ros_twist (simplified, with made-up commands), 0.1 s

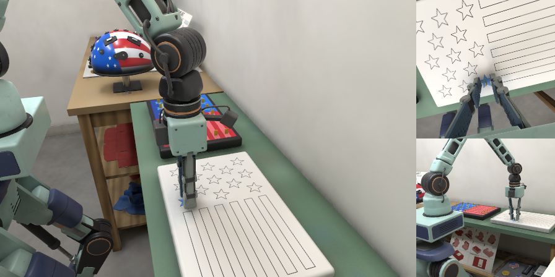R 411 -229 54, 0 0 -100, 1 -100 0, 24. Base. Camera 331 -677 442, 23 84 -50, 96 -27 -1

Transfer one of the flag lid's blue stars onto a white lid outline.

twist: {linear: {x: 0.000, y: 0.000, z: 0.029}, angular: {x: 0.00, y: 0.00, z: 0.00}}
gripper: {position: 0.024}
cmd_vel: {linear: {x: 0.000, y: 0.000}, angular: {z: 0.00}}
